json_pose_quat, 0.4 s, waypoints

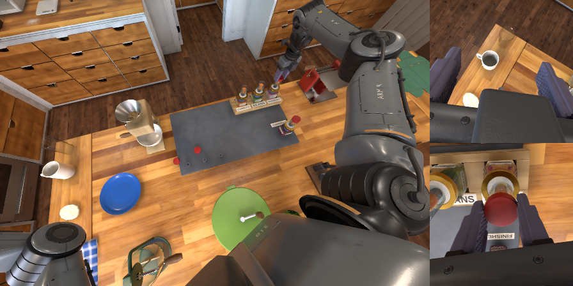R 453 -695 1096, 0 0 -100, -26 -96 0, 38. L 685 472 1423, 71 0 -70, 0 -100 0, 94. Base. Head -39 69. Camera 203 -35 1688, 28 -23 -93, -63 -77 0
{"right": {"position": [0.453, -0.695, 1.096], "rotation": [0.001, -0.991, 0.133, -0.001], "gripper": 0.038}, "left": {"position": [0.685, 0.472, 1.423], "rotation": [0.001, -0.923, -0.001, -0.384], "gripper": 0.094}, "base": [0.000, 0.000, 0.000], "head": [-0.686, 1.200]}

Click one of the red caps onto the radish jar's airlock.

{"right": {"position": [0.453, -0.695, 1.090], "rotation": [0.000, -0.991, 0.133, -0.001], "gripper": 0.053}}
